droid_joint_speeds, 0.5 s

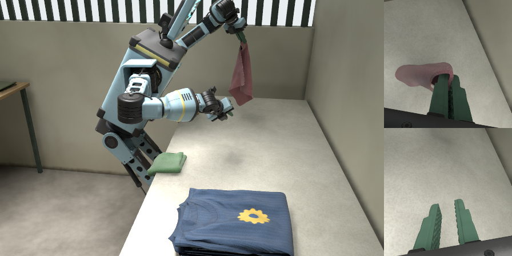R joints 120 89 -96 125 124 -38 -89, 451 -275 979, 39 74 -55, 81 0 58, 20. L joints 154 19 -81 91 89 -115 120, 509 114 1244, 49 28 -83, 75 -62 24, 3. Torso joints 385. Base. Camera 454 -1663 1540, -11 90 -41, 99 12 0

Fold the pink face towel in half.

[0.00, 0.00, 0.00, 0.00, 0.00, 0.00, 0.00, 0.82, 0.12, -0.07, -0.03, 0.01, 0.16, 0.00, 0.09, 1.00, 0.000, 0.000, 0.000, 0.000]
